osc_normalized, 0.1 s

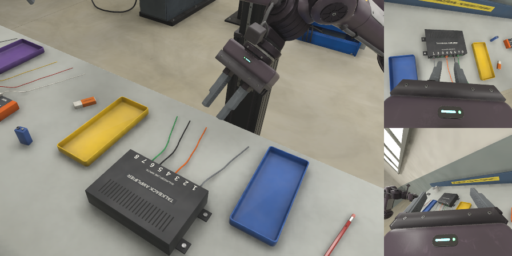R 483 -322 310, 70 71 -7, 62 -66 -43, 110. L 519 152 190, 59 -30 -75, -23 -95 21, 30. Camera 947 355 566, -63 -38 -68, -54 84 3

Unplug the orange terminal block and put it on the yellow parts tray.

[0.000, 0.000, 0.000, 0.000, 0.000, 0.000, -1.00, 0.032, -0.049, -0.063, 0.053, 0.092, 0.045, 0.46]
